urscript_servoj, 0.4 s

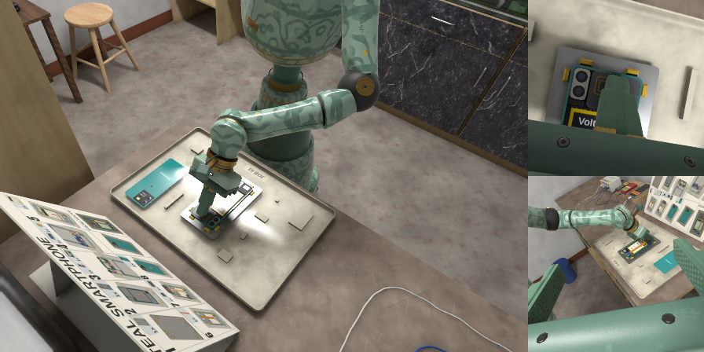R joints 50 45 -34 118 -88 70 -47, 404 -70 436, 4 95 -30, 99 -7 -10, 110. L joints 21 45 -32 85 45 -70 -113, 507 422 39, 47 19 -86, 38 -93 0, 0. Torso joints 452. Camera 662 890 748, -36 -53 -77, -86 50 6
servoj([0.8751, 0.7822, -0.5903, 2.0532, -1.5357, 1.2200, -0.8280]) # right
rq_move(0) # right
servoj([0.3727, 0.7818, -0.5634, 1.4766, 0.7777, -1.2139, -1.9640]) # left
rq_move(255) # left
set_torso([0.452])

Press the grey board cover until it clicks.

servoj([0.8810, 0.7768, -0.5949, 2.0463, -1.5386, 1.2220, -0.8275]) # right
servoj([0.3780, 0.7654, -0.5751, 1.4358, 0.7666, -1.1845, -1.9834]) # left
